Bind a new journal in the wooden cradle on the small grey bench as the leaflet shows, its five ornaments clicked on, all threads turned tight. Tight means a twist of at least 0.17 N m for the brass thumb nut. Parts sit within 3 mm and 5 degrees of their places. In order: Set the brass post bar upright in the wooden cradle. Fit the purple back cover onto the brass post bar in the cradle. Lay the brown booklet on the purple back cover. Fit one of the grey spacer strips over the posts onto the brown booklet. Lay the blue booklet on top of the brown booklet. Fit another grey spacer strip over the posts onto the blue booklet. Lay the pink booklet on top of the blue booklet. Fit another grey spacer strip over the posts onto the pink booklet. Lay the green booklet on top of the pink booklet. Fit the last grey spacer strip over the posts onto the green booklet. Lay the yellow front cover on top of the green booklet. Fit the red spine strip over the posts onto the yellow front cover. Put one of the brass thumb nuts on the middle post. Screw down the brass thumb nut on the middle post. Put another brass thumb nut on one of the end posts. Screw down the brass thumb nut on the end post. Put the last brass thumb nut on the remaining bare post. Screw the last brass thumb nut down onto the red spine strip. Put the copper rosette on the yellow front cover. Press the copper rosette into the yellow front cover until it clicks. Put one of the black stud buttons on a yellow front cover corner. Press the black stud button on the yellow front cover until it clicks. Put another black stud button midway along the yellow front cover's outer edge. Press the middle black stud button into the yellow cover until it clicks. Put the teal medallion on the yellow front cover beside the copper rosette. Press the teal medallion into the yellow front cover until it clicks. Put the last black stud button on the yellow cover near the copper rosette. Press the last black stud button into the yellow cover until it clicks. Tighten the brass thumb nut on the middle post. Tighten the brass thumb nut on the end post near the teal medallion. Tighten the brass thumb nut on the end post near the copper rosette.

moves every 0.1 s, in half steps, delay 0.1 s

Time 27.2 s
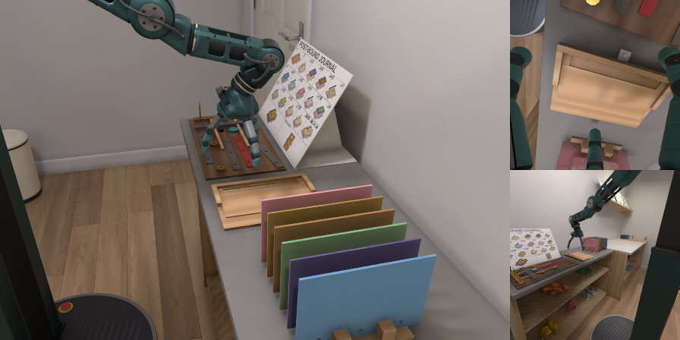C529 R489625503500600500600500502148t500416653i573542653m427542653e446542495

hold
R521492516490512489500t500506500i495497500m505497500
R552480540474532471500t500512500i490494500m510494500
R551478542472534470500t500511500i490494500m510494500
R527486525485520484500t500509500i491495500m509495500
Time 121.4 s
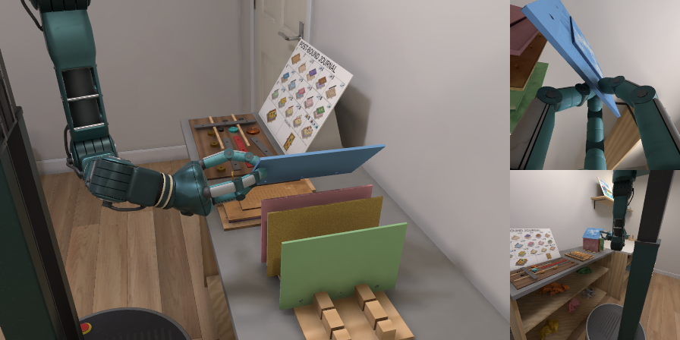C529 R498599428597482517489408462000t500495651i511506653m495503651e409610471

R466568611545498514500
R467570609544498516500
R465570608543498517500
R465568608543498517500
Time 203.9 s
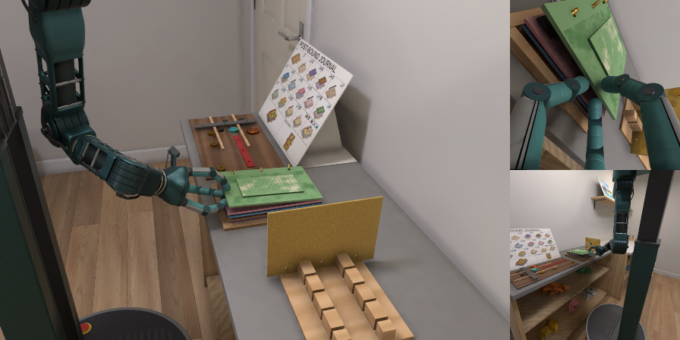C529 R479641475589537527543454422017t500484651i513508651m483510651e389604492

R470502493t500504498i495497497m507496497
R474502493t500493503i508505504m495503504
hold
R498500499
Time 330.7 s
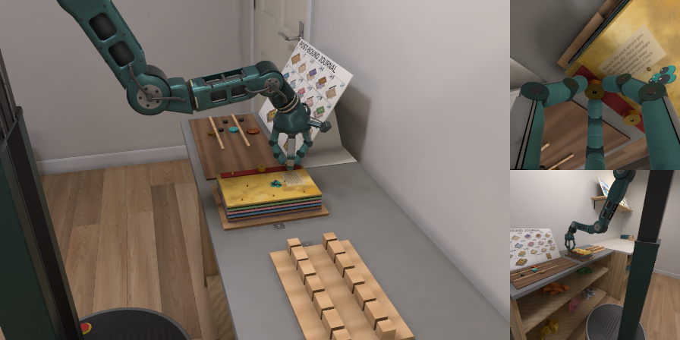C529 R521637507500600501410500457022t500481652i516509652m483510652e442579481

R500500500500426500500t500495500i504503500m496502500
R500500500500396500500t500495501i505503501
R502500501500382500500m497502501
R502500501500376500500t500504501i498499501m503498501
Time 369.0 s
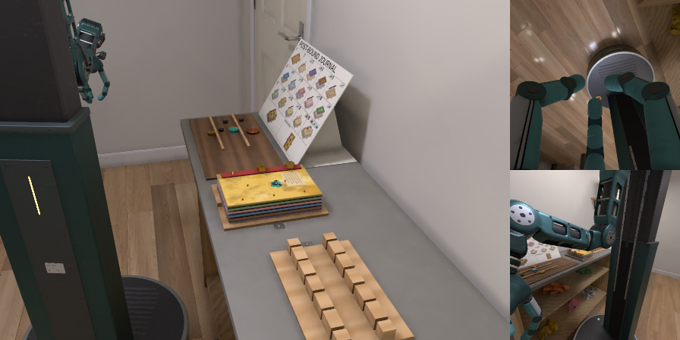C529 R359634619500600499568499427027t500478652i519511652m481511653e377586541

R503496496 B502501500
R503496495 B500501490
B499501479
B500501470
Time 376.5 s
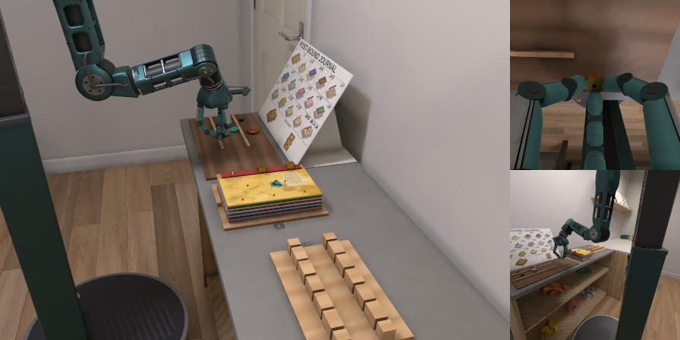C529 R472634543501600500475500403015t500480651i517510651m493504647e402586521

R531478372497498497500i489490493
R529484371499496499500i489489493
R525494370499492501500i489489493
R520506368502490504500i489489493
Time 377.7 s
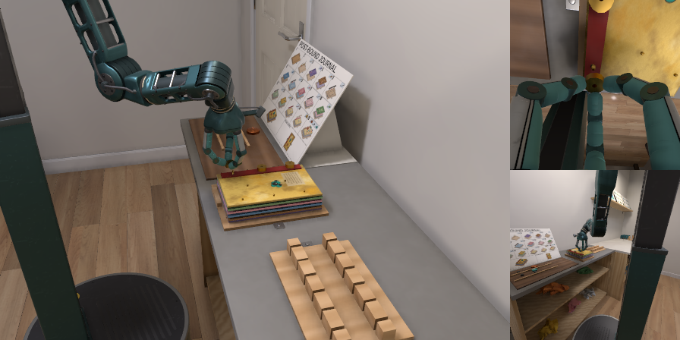C529 R481631496500600500482500402015t500480651i517510651m493504646e419582508

R516510509493500529500t501512495i489488493m500499500
R516512509493500526500t501512495i489488493m500499500
R509514505495500514500t501512495i489488493m500499500
R501512501t501512495i489488493m500499500
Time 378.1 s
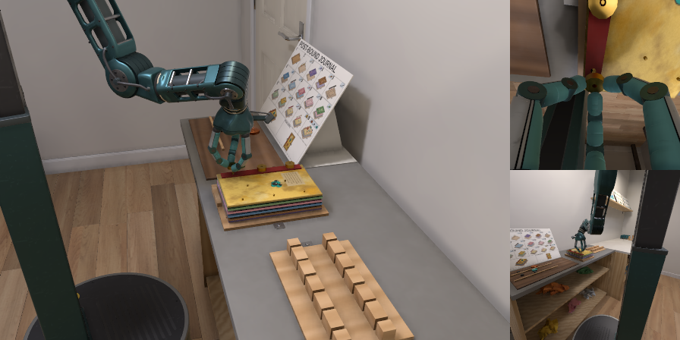C529 R483633497485599496483494402015t500480651i517510651m493504646e427579507

R500510500i489488493m500499500
R499510499t501512495i489488493m500499500
R500510500500500500500t501511495i489488493
R500508500i489487493m499499501
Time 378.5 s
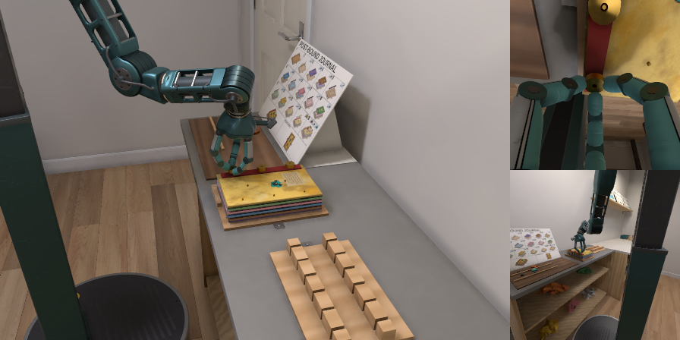C529 R483635497483599495483493402015t500480652i517510651m493504647e429578507

Rt501512494i489487493
Ri489487493
Rt501511495i490487493m499500501
R500500500t501511495i489487493m499500501
Rt501511495i489487493m499500501
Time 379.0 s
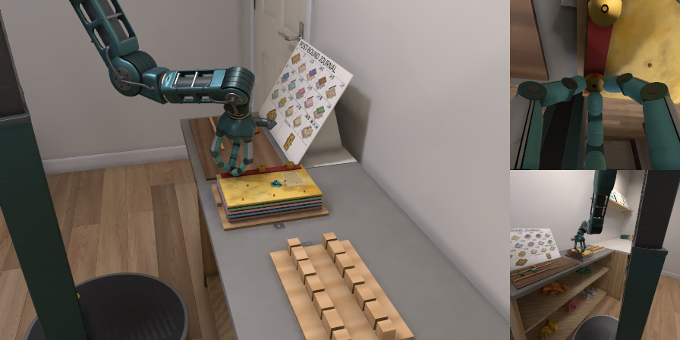C529 R483636497483598495483492402015t500480651i517510651m493504647e429578507

Rt501512495i489487493m499500501
Rt501512495i489487493m499500501
R500500500t501512495i489487493m499500501
Rt501512494i489487492
Rt501512494i489486492m498500500
Rt501512494i489486492m498500500
Rt501511495i489489493m498500501
Rt500505498i495494497m500500501
Rt500499500i500500501m501500500
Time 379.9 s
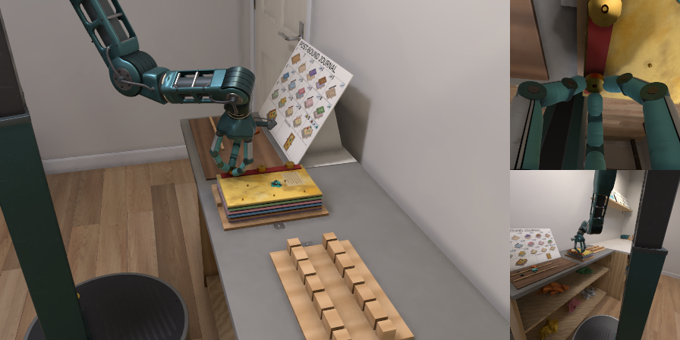C529 R483636497483598495483492402017t500478652i518510652m492505647e429578507

Ri501500500m500500499
Rt500499500i501501500m499501500
Rt500498500i502501499m498501500
Rt500497500i503502500m497502501
Rt500493500i507504500m489507503
Ri506503501m487508504
Rm488507504
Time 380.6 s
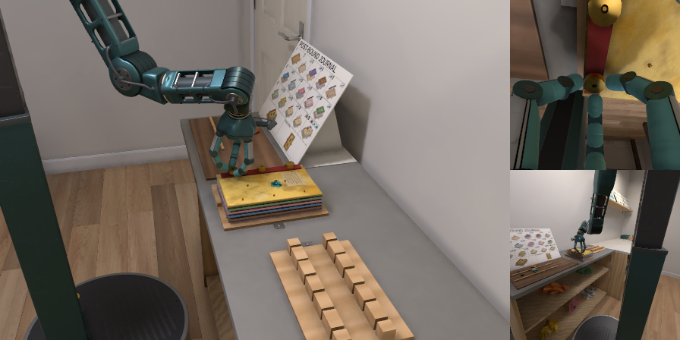C529 R483636497483598495483492402026t500474652i521512651m488507648e429578507

Rm492505503
R501500501502500494500
R504504501505500486500
R506504502506500478500
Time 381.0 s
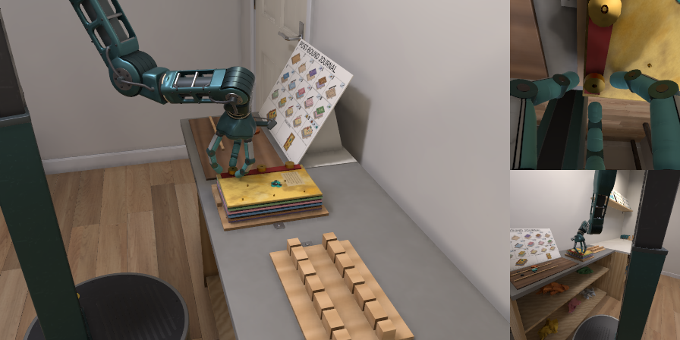C529 R483636497484599496483493402041t500470652i525514652m476514652e428579507

R506504502504498477500m499501500
R504500501503498481500
R501500501
hold
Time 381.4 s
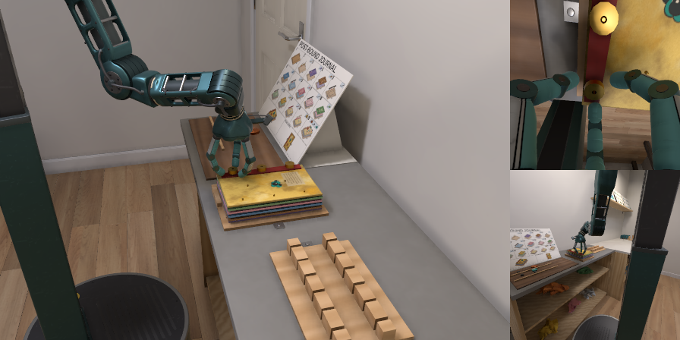C529 R485637498499600499483499401042t500470652i525514652m475515652e423581508

hold
Rt500505500i496498500m505497500
Rt500510500i491495500m510494500
Rt500511500i491495500m510494500
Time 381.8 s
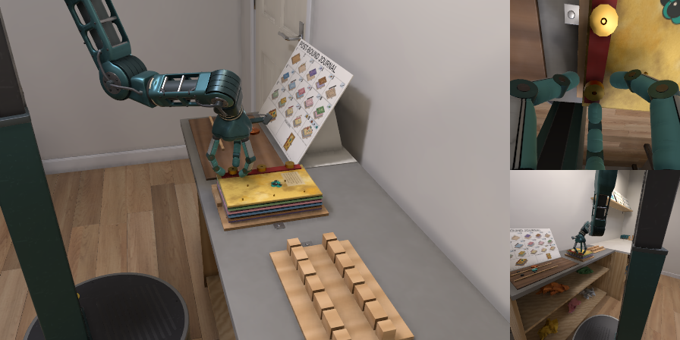C529 R485637498500600499483499401041t500471652i524514652m475514652e422581508

R500500500t500501500i498499500m502499499
Rt500505498i493496497m507496496
Rt500509496i488493494m512493493
Rm512493495
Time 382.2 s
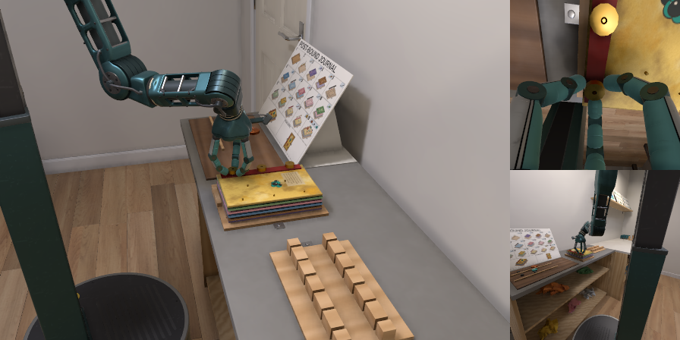C529 R485637498500600499483499401024t500479652i517510652m483510651e422581508

Rt500507498i492495496
Rt500506498
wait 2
R500500500500542500500t500507497i491495496m511493494
R501500499500584500500m512493494
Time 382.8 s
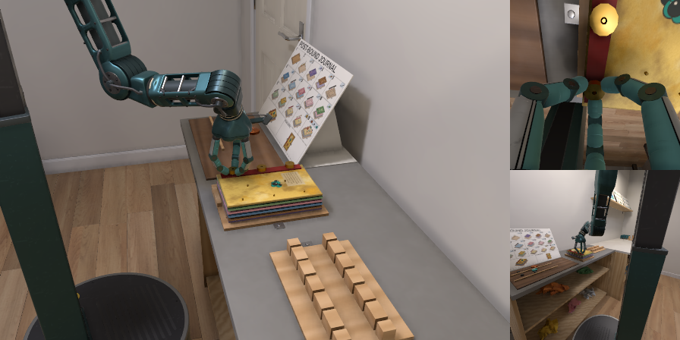C529 R485637498500600499483499401019t500482651i515508651m484509651e422581508

R500500500501604499500t500508496i490495495
R500500500500604497500t500509496i488494494m515492492
R500500500499604499500t500511495i487493493m517490491
R500500500500604500500t500508496i489494494m513492493
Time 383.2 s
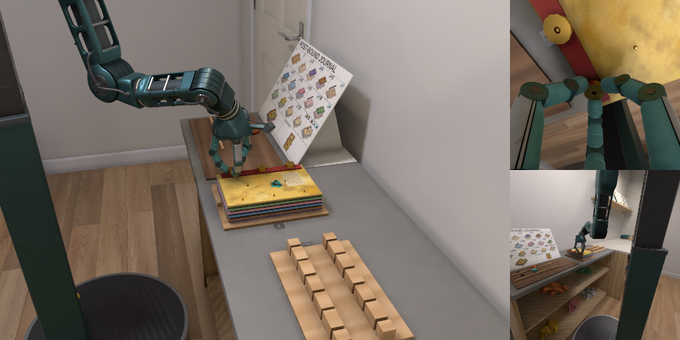C529 R485637498500600500426500433019t500482651i514508651m484509651e412584513

R500500500500604500500t500503499i496498498m505497498
R500500500499598499500t500499500i501500500m499500500
R501500499500562497500t500498500i501501500m499501500
R501500499500518497500t500498500i502501500m499501500
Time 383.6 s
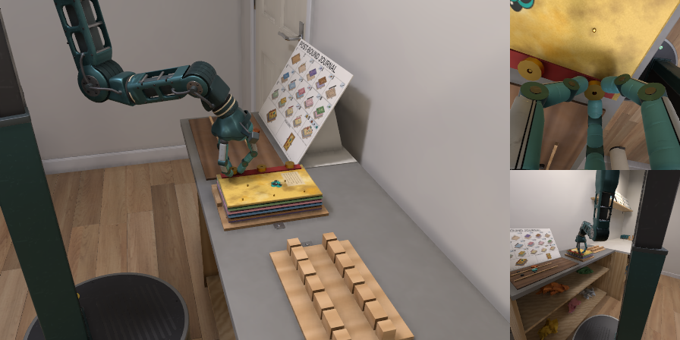C529 R485637498499600500400499499020t500482651i515509651m483510652e405586517

R500500500500462500500t500497500i502501500m499501500
R501502501499416501500t500497500i503502500m498501499
R501502501499392501500
R501500501501382501500t500499501i501501501m501500500
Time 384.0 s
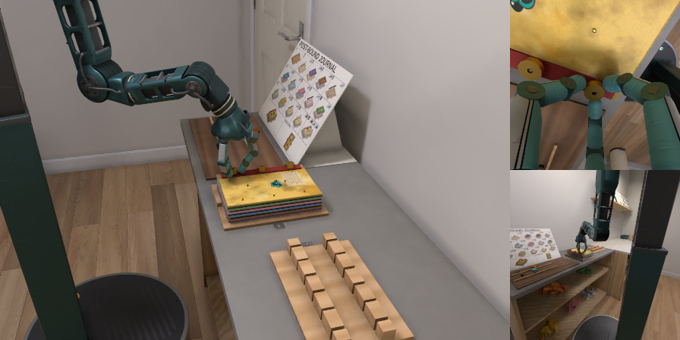C529 R485637498500600499402500481026t500478651i517510651m481511652e406586517

R500498500501380501500t500502501i498499501m502499501
R501498499501378499500
R500500500500378500500t500504501i497498501m503498501
R501500501501382501500t500501500i499500500m501499500
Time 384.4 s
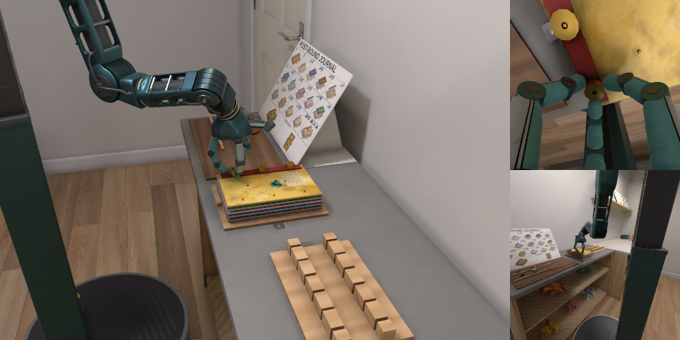C529 R485637498500600499449499414025t500479652i518510652m482511652e416583511

R501500501501420501500t500506498i493496497m508496497
Rt500511494i486492492m514492492
R500500500499532501500t500513494i484491491m518490490
R500498497499584501500t500509496i489494494m513492493
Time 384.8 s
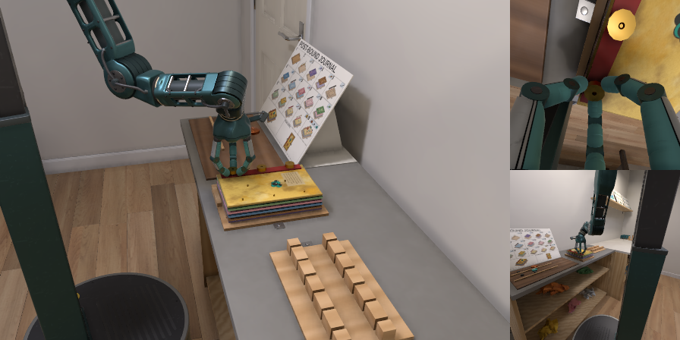C529 R485637498500600500504500400019t500482652i515508651m484509652e425580507

R499498499500614500500
R499498499500620497500t500510496i488493494m515491492
R499498499499622499500t500511495i486492492m517490491
R499498499499622499500t500510495i487493493m515491492
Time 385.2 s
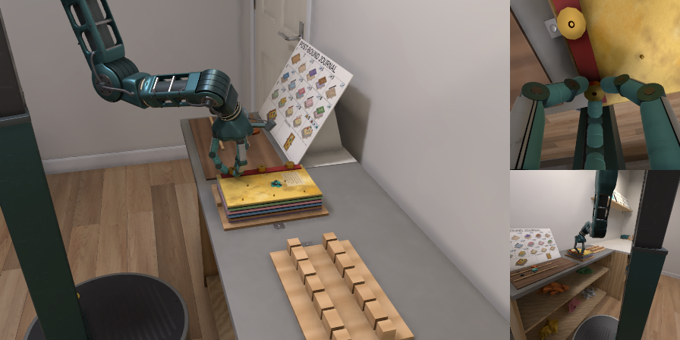C529 R485637498499600500439499421018t500482651i514508651m484509652e415584511

R499498499499618499500t500504498i494497497m506496497
R499498499499612499500t500499500i501500500m499500500
R500498500500582497500t500499500i501501500
R501498501500540497500t500498500i502501500m499501500
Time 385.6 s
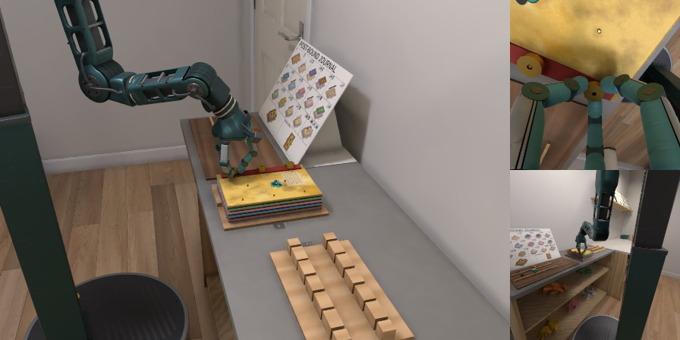C529 R485637498499600500400499492020t500482652i514508651m483510652e406586517

R501500501500484500500t500497500i502501500m499501500
R500502500499432501500t500495500i504502500m497502499
R500502500500398500500i505503500
R501500501500384500500t500496501m497502500
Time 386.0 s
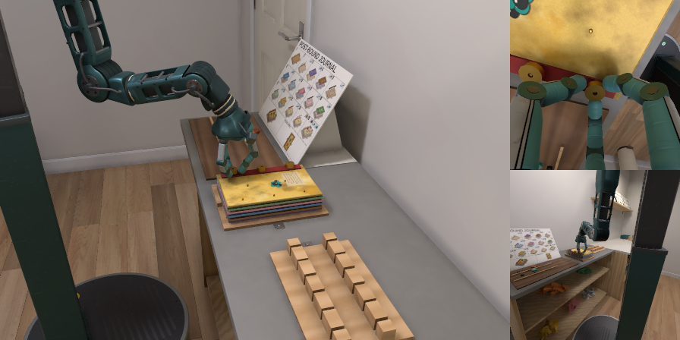C529 R485637498499600500401499489026t500478652i517510652m481511652e406586517

R503498500500380500500t500503501i497498501m503498501
R501500501501380501500i497498501m503498501
R500500500501380501500t500505500m504498500
R500500500501380501500t500501499
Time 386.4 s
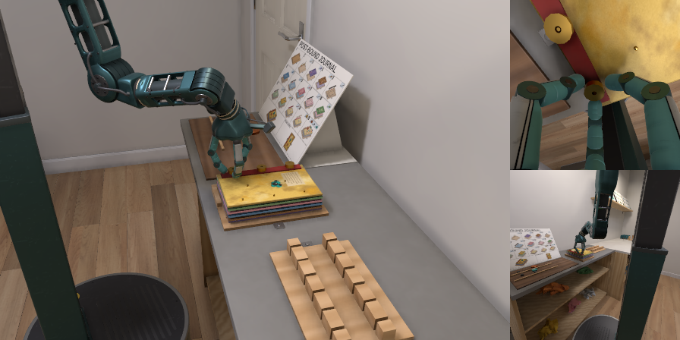C529 R485637498500600499442499418027t500478653i518511653m481511653e415584511

R501498501501402501500t500505498i493496497m507496497
R501498501501446501500t500511495i486492493m514492493
R500500500500504500500t500515493i481489489m519489489
R499500499500566500500t500511495i486492492m517490491
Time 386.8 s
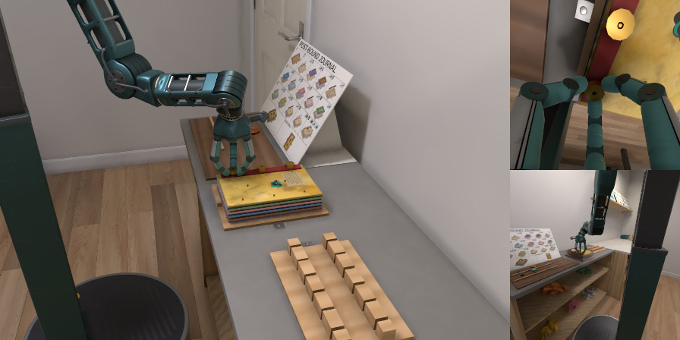C529 R485637498500600500505500400019t500482651i515509651m483510652e426580507

R499498499500606500500t500508497i490494495m513492493
R499498499500620500500t500509496i489494494m514492492
R499500499499622499500t500510495i487493493m516491491
R499500499499622499500t500512494i485492491m518490489
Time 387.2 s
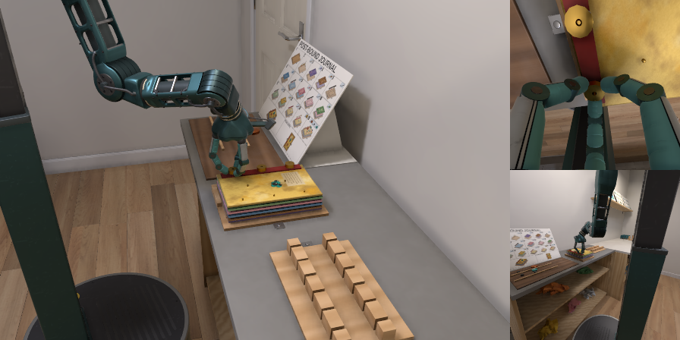C529 R485637498499600500446499416018t500483651i514508651m484509652e416583511

R499498499499620499500t500507497i492495496m510494495
R499498499499614499500t500501500i499500500m501499500
R500498500500598497500t500499500i501501500m499500500
R500498500498558496500t500498500i501501500m499501500
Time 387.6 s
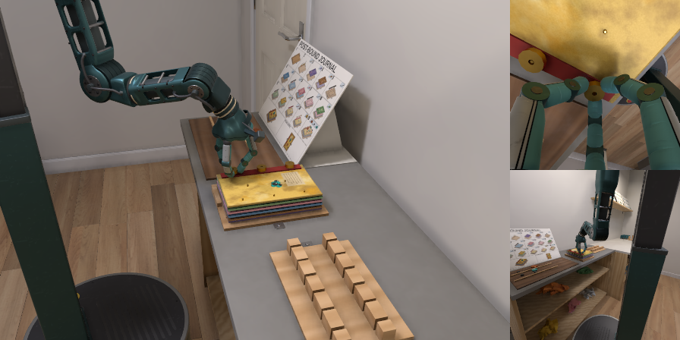C529 R485637498499600500401499485019t500482651i515508652m483510652e406586517

Rt500497500i502501500m499501500
Rt500497500i502501500m498501500
Rt500495500i505503500m496502499
hold
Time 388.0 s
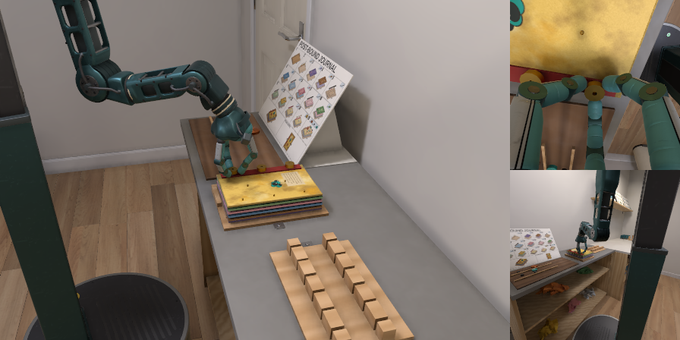C529 R485637497500600500401500510025t500479652i517510652m481511653e404586518

Rt500497501m498501500
R500500500501486501500t500498501i502501501
R500502500500448503500
R500500500499412501500
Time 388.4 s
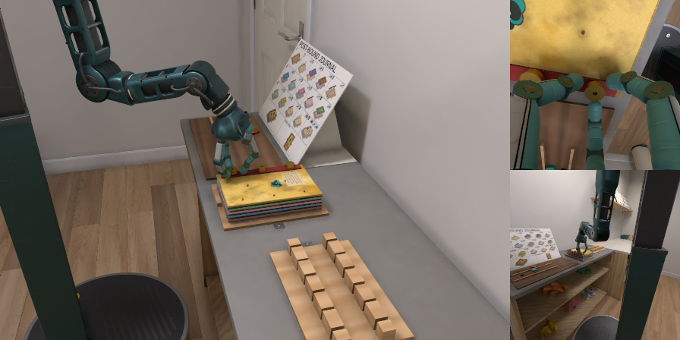C529 R485637498500600500400500507033t500475652i521512652m478513652e405586518

R500500500500390500500i501500500
R503500500501382499500t500503500i497498500m502499500
R503500500501378499500t500505500i495497500m504498500
R503500500500378500500t500505500m504498500
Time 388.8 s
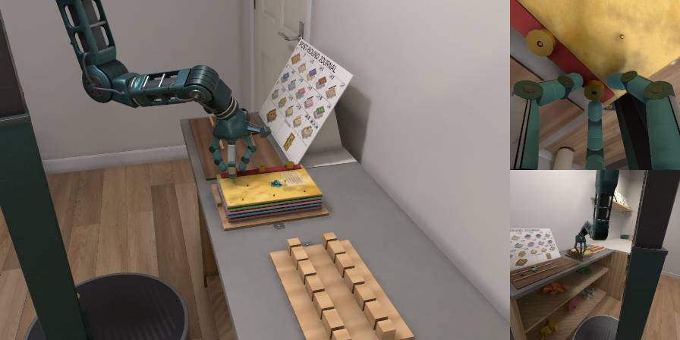C529 R485637498500600499420499440033t500475653i522512653m478513652e411585514

R501500501500380503500t500505500i495497500m504498500
R501498501501388501500t500504500m504497500
R500498500501428501500t500504498i494497497m505497497
R500500500501480501500t500509495i488493493m512493493
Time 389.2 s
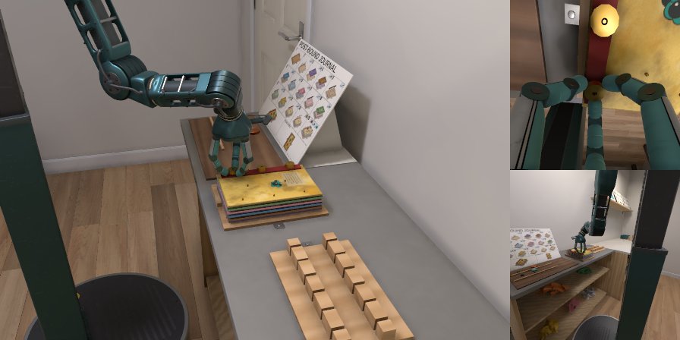C529 R485637498500600500500500400022t500481653i516509653m482510653e425580507

R499500499499542501500t500511494i487492492m514492492
R499498499499592499500m514492492
R499498499499616499500t500511495i486492492m516491492
R499498499500622500500t500512494i484491491m518490490
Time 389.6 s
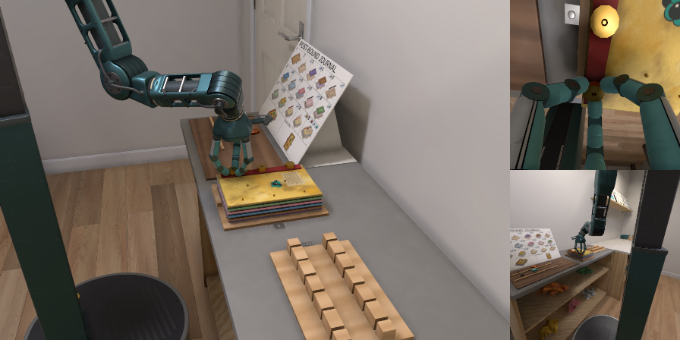C529 R485637498500600499474499403018t500483651i514508651m483510652e421582509

R499498499500622500500
R499498499500622497500t500509496i488493494m513492493
R497498500500618497500t500503499i496498498m505497498
R499498501499610499500t500499500i501500500m499500500
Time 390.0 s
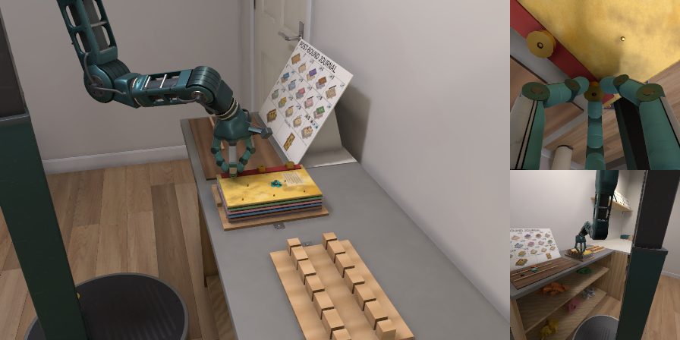C529 R485637498499600500410499457018t500483651i514508651m483510652e409585515

R500498500499576499500t500499500i501501500
R501498501497530497500t500498500i501501500m498501500
R500500500499472499500t500498500i501501500
R500500500500424500500t500496500i503502500m497502500
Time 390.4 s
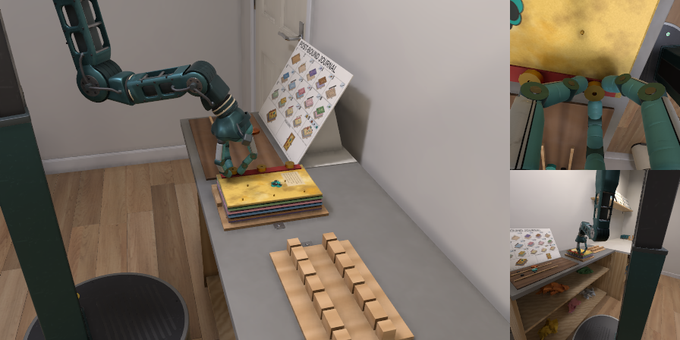C529 R485637498500600500400500509023t500481652i516509652m482511652e405586518

R501500499500394500500i503502499m498501500
R501500501500384500500t500499501i502501500m500500501
R503500500500380500500t500503501i497498501m504498501
R503500500500378500500i498499501m504498500
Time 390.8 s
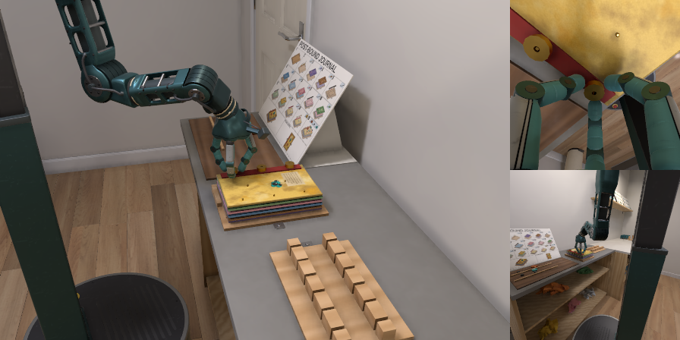C529 R485637498500600499422499438028t500478652i519511652m480512653e413584513

R503498500501378501500t500505500i496498500m505497499
R500498500501380501500t500503499i497498498m504498498
R500498500501410501500t500508496i490494495m512493494
Rt500513493i484491491m518490490
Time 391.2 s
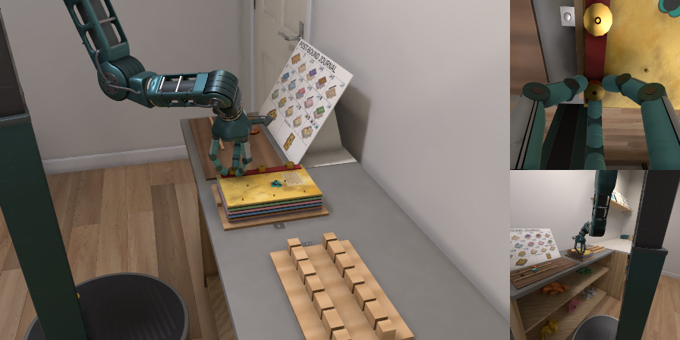C529 R485637498500600500495500400021t500481653i516509652m483510652e425580507

R500500500500520500500t500511494i486492492m515491491
R500500500499574499500t500508496i490494494m512493493
R499498499499608499500
R499498499500620500500
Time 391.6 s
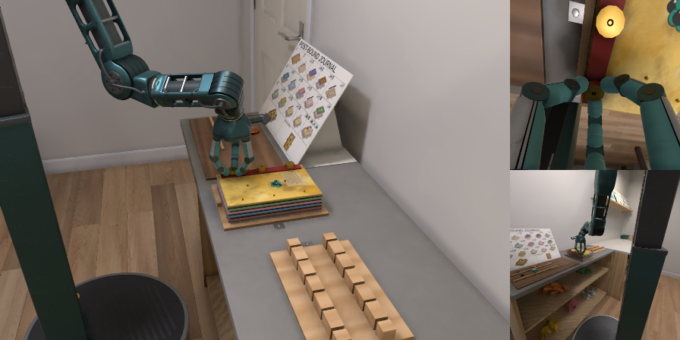C529 R485637498500600500482500402018t500482651i514508651m484509652e422581508

R500500500500622500500t500510495i488493493m514492492
R500500500499622499500t500511495i487492493m515491492
R500498500499618499500t500505498i494496497m507496497
R500498500500614497500t500499500i500500501m501500500
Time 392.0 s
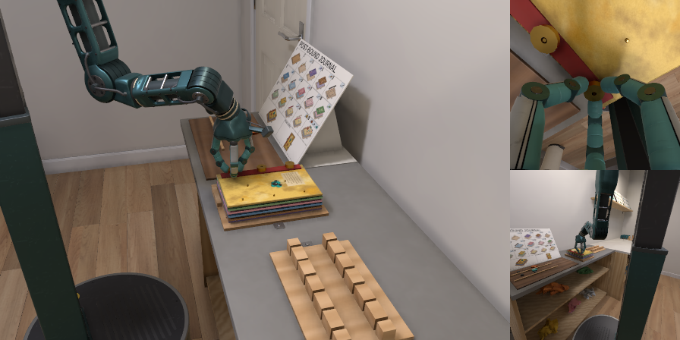C529 R485637498499600500413499450018t500483651i514508651m484509652e410585514

R500498500500590497500t500499500i501501500m499500500
R503498500500548497500t500498500i502501500m499501500
R503500500500496500500t500498500i502501499m499501499
R500502500499442501500t500496500i503501499m498501499
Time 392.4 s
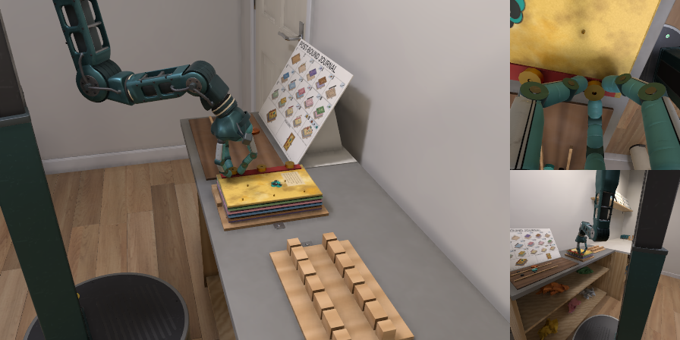C529 R485637498500600500400500509023t500481652i516509652m482511653e404586518

R500502500499404501500i503502500m498501499
R500500500501386501500t500497500
R501498501501380501500t500503501i499499502m502499501
R501500501501380499500t500503501i498499501
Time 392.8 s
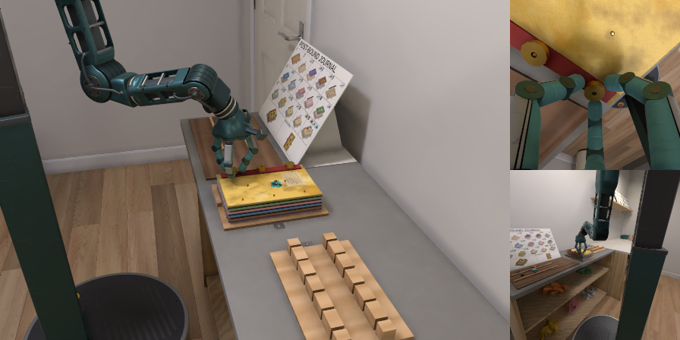C529 R485637498499600499417499445030t500477652i519511651m480512651e412585513

R501500501501378499500t500504501i497498501
R500500500501380501500t500504500i496498500m504498500
R500498500501394501500t500504498i495497498m504497498
R500498500501438501500t500509496i489494494m512493494
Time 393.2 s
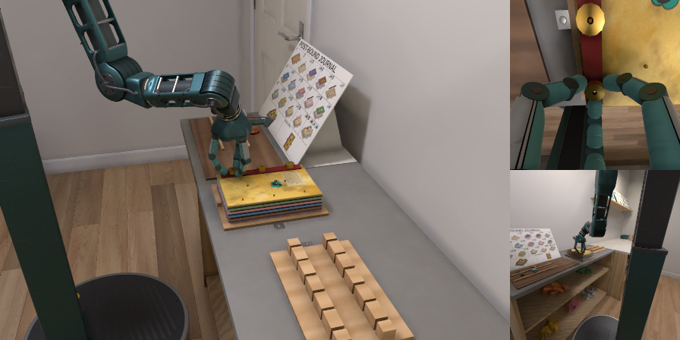C529 R485637498500600500477500403023t500481653i517510653m482510653e421582509

R500500500499492501500t500514493i483490490m517490490
R500500500499554501500t500511495i487492493m513492493
R500498500500598500500t500509496i489494494m512493494
R499498499500618500500
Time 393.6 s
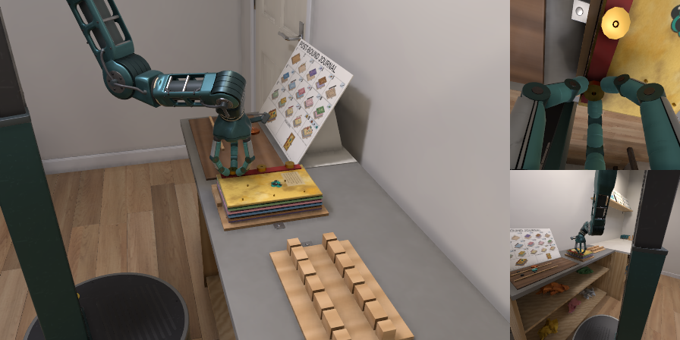C529 R485637498499600500479500402018t500483652i514508651m484509652e420582509

R499500499499620499500t500511495i487492493m514492492
R500500500499620499500t500513494i485491492m516491491
R500498500499620499500t500508496i490494495m511494495
R500498500499616499500t500502499i498499499m503498499
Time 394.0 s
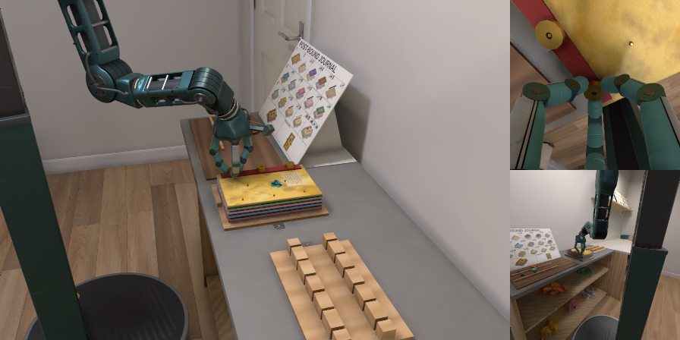C529 R485637498499600500418499443018t500483652i514508651m484509652e411585514

R500498500500604497500t500499500i501500500m499500500
R500498500500566497500t500498500i501501500m499501500
Rt500498500i502501500m499501500
Rt500497500m499501499
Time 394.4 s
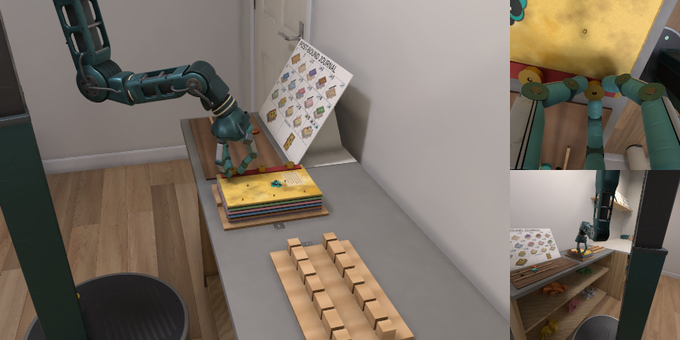C529 R485637498500600500400500508022t500481652i516509652m482510652e405586518

Rt500495500i505503500m496502499
Rt500495500m495503499
Rm496502500
R500500500500494500500i502501501m499501501
